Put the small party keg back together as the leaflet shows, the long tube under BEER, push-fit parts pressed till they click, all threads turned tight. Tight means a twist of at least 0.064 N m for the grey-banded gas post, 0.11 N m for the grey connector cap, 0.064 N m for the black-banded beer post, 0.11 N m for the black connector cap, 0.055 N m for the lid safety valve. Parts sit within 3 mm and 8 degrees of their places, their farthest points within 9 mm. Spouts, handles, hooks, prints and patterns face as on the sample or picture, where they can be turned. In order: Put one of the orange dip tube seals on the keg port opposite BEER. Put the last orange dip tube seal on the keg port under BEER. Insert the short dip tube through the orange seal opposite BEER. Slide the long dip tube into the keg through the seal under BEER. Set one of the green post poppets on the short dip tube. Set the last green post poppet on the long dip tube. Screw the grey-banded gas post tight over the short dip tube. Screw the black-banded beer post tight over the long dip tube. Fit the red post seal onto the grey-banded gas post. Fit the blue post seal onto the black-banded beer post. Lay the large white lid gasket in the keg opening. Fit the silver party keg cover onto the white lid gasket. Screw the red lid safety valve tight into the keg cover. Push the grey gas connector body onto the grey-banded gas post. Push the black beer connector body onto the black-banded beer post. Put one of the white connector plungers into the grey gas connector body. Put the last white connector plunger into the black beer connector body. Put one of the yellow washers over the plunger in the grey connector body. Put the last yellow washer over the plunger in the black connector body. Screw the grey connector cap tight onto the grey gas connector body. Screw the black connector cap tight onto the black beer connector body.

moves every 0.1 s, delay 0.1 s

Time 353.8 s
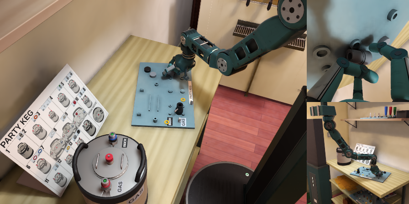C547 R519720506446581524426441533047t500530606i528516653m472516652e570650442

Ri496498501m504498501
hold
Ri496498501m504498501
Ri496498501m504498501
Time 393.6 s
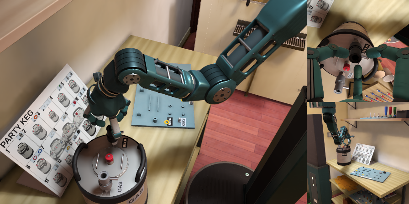C547 R471651371502600500599498486038t500472636i523514636m477513636e542626387

R521508548500513500500
R524523551500514500500
R526533548500514500500
R528538545501514500500
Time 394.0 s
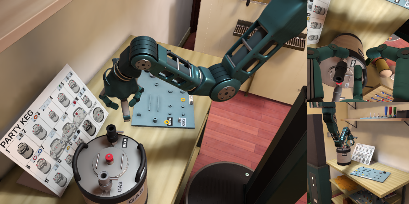C547 R480658390502600499595498467038t500472636i523514636m477513636e552634396

R530539543501514500500
R532539541501515500500
R535538540500515500500
R537538538500515500500
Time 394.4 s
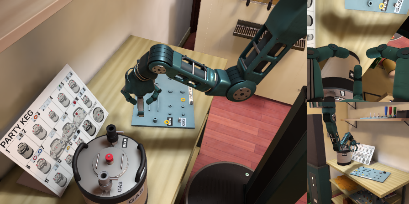C547 R493674408501600499586498448038t500472636i523514636m477513636e568641402

R539538536501516501500
R541538532501516501500
R544538529501516500500
R546538526501517500500
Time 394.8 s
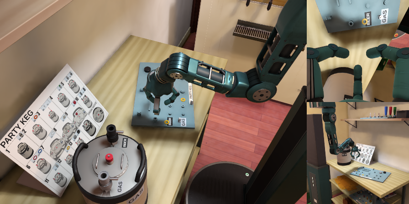C547 R509690422500600499572499431038t500472636i523514636m477513636e587644404

R545538523501516500500
R542537519501515500500
R532534513501512500500
R519531506501507500500
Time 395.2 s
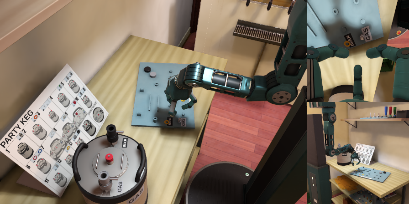C547 R526705430500600500556500417038t500472636i523514636m477513636e600643402

R507523502
R502512501
R500503500500500500500
hold
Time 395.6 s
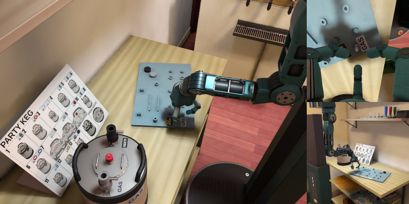C547 R528711430500600500554500416038t500472636i523514636m477513636e601643402

hold
Rt500505500i496498500m504498500
hold
Rt500505500i496498500m504498500
Rt500503500i496498500m504498500
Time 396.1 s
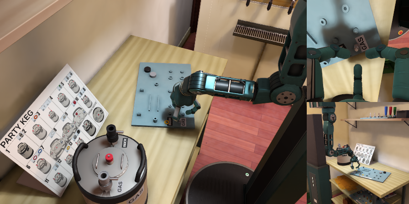C547 R528711430500600500554500416030t500477636i520512636m480512636e601643402

Rt500503500
Rt500500499i498499499m502499499
Rt500505496i491495494m509495494
Rt500499500i499499499m501499499
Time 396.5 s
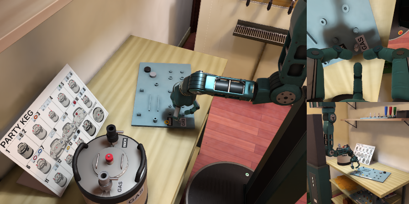C547 R528711430500600500554500416023t500479635i517510636m483510636e601643402

Rt500504499i494497497m506497497
Rt500499502i504502503m496502503
Rt500500502
hold
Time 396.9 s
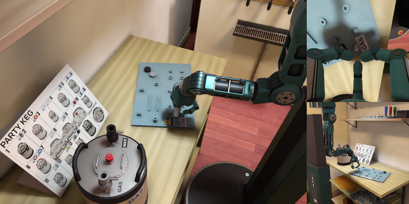C547 R528711430500600500554500416017t500482635i514508634m486508634e601643402

hold
R498510501
R497519501
R498521501
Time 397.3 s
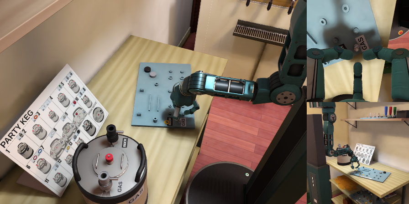C547 R528713430500600500554500416022t500481637i517510636m484510636e600644402

R499516500
R500509500
R500504500
hold
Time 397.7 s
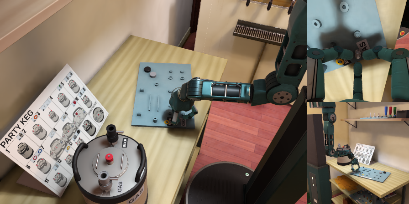C547 R527719431500600500554500416022t500481637i517510636m484510636e599644402

R500500500
Rt500504500i498499501m502499501
Rt500506500i496498501m504498501
hold
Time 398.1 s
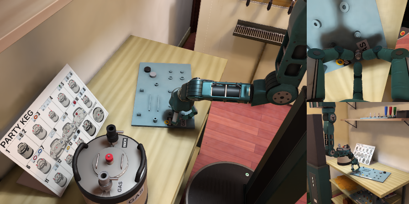C547 R527719431500600500554500416017t500484637i515509637m485509637e599644402

Rt500505500i495497500m505497500
Rt500504500i495497500m505497500
Rt500504500i495497500m505497500
Rt500505500i495497499m505497499
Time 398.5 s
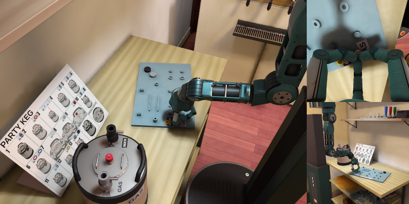C547 R527719431500600500554500416005t500490637i510506637m491505637e599644402

Rt500505500i495497499m505497499
Rt500501499i498499498m502499498
Rt500502497i495497496m505497496
Ri495497495m505497495
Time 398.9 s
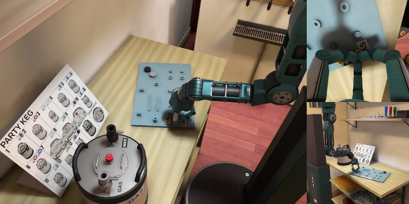C547 R527719431500600500554500416002t500491637i508505637m492505637e599644402

hold
Ri496498497m504498497
hold
hold
R496488499500499500500
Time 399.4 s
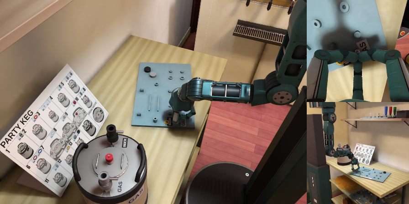C547 R527719431500600500554500416002t500491636i508505636m492504636e599644402

R491476497500497500500
R479466491500493500500
R468463486500489500500
R459459480500486500500
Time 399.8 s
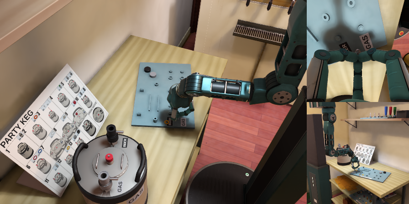C547 R522709428500600500559500419002t500491636i508505636m492504636e596644403

R458458477500485500500
R458457473499485500500
R460457471499486500500
R462456468499486500500
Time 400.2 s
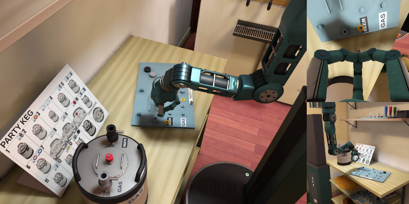C547 R505692418500600500575500433002t500491636i508505636m492504636e582643404

R465456466500486500500
R467457464500487500500
R468457462499487500500
R470457460499487500500
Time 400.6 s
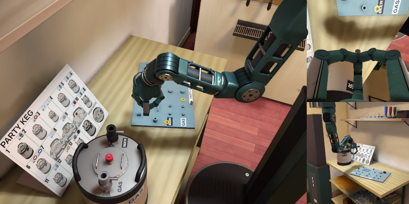C547 R491674404500600500586500449002t500491636i508505636m492504636e565640400

R473457459500487500500
R475457458500488500500
R477457457499488500500
R479459454499488500500
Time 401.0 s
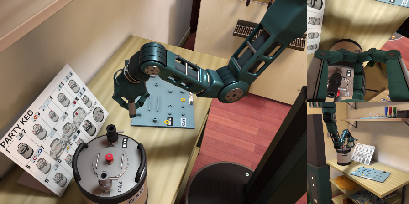C547 R480656387500600500594500465002t500491636i508505636m492504636e549632393

R481462451500487500500
R482472446500487500500
R483483441500486500500
R486493438499486500500
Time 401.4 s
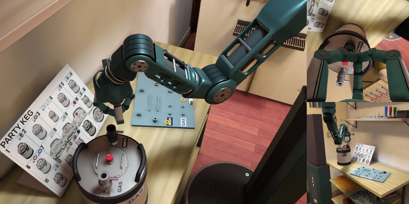C547 R473643366500600500599500483002t500491636i508505636m492504636e539622381

R489496436499485500500
R493498439499486501500
R496499445499488501500
R498504459499492501500
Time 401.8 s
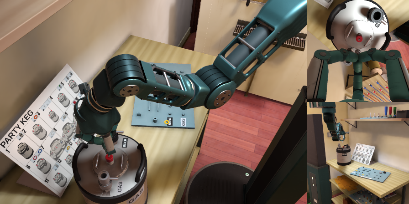C547 R469641340500600500600500503002t500491636i508505636m492504636e536614369

R499507473500494500500
R500507487
hold
hold
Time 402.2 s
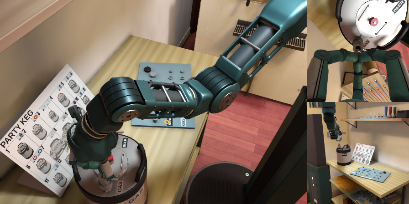C547 R469643330500600501599500510002t500491636i508505636m492504636e536612366

hold
R501507500501500500500
R501514500502500500500
R501519500
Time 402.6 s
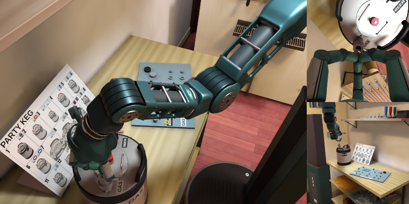C547 R469645330500600501599500510002t500491636i508505636m492504636e537612366

R500517500
R500514500
R500509501t500504497i497497497
R500505501500500500500i497497497
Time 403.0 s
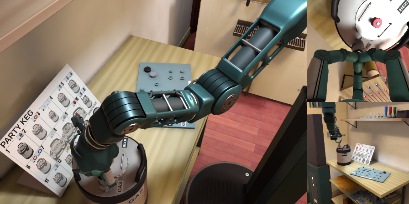C547 R469651330500600502599499510002t500491636i508505636m492504636e538614366

Ri497497497
Ri497497497
Ri497497497
Rt500503498i498497498m502498498
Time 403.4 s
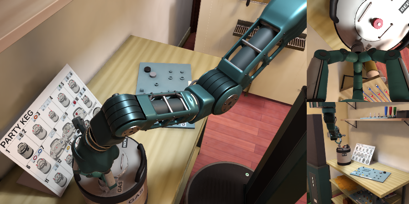C547 R469652330500600502599499510002t500491636i508505636m492504636e538614367

Rt500501499i499499499m501499499
Rt500499500i501500500m499500500
Rt500498500i501501500m499501500
Rt500497500i502501500m498501500
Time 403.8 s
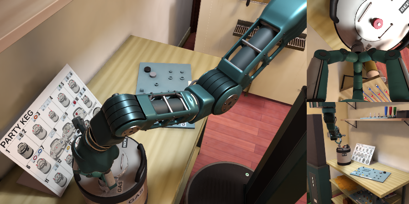C547 R469652330500600502599499510002t500491636i508505636m492505636e538614367

Rt500492500i507504500m493504500
Rt500492500i508505500m492505500
Rt500494500
hold
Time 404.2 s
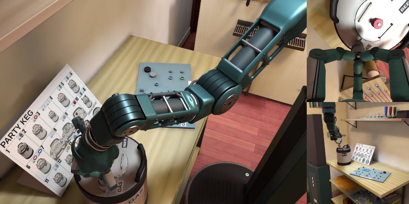C547 R469652330500600502599499510018t500482636i515509636m485508636e538614367

hold
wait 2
R500498501
R499492508500502500500
R498486518500504500500
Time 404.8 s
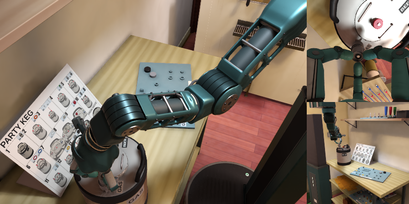C547 R469652330500600502599499510022t500481636i517510636m483510636e538614367

R496488535500507500500
R495494549500510500500
R496498560500513499500
R498499565500515499500
